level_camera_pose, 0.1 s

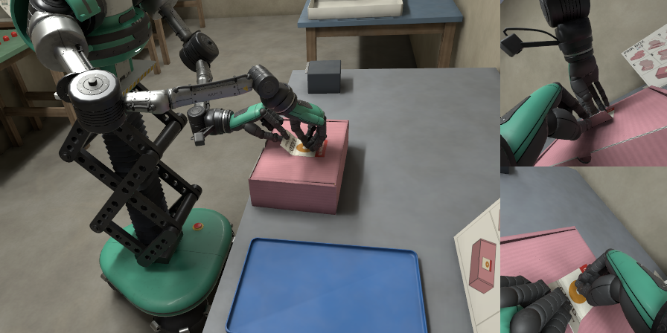R 82 548 888, -2 100 8, 96 0 28, 0, tips 14 46 122, 21 51 126, 5 48 124, -12 50 122, -28 53 109. L 28 534 900, 78 59 -21, -60 80 5, 0, tips 15 -41 124, 17 -51 125, 7 -45 63, -10 -43 56, -22 -42 51. Base. Camera 1442, -6 56 82, 99 10 0
R520637472498600508596500528000t500500500i500500500m500500500r500500500l500500500 L507634475578559479440580505000t500500500i500500500m500500500r500500500l500500500 B500500500

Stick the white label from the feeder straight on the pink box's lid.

R520639472497600508596500528000t503520490i498485493m499495498 L507634475577560479440580505000t503488496i502513495
